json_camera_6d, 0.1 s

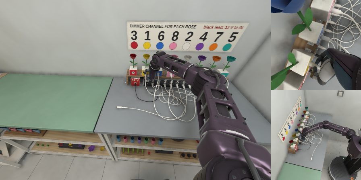R 65 -105 732, -70 5 71, 57 63 52, 0, tips 15 30 90, 15 48 92, 6 38 53, -8 36 47, -18 35 43. Base. Camera 544, 0 -73 -68
{"arm": {"position": [0.065, -0.105, 0.732], "rotation": [0.422, -0.774, 0.472, 0.573, 0.631, 0.522], "gripper": 0.000, "thumb": [0.015, 0.030, 0.090], "index": [0.015, 0.048, 0.092], "middle": [0.006, 0.038, 0.053], "ring": [-0.008, 0.036, 0.047], "little": [-0.018, 0.035, 0.043]}, "base": [0.000, 0.000, 0.000]}

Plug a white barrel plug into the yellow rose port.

{"arm": {"position": [0.064, -0.105, 0.731], "rotation": [0.421, -0.774, 0.473, 0.573, 0.631, 0.523], "gripper": 0.000, "thumb": [0.015, 0.036, 0.087], "index": [0.016, 0.041, 0.089], "middle": [0.006, 0.037, 0.053], "ring": [-0.008, 0.035, 0.048], "little": [-0.018, 0.035, 0.043]}, "base": [0.000, 0.000, 0.000]}
